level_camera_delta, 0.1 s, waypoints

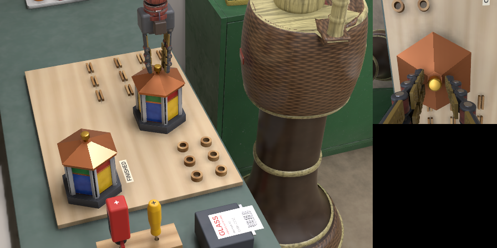R -83 1000 1444, 0 100 1, -95 0 -31, 33. Base. Camera 2111, 0 65 76, 100 0 0

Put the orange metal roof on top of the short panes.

R501410500500501500527
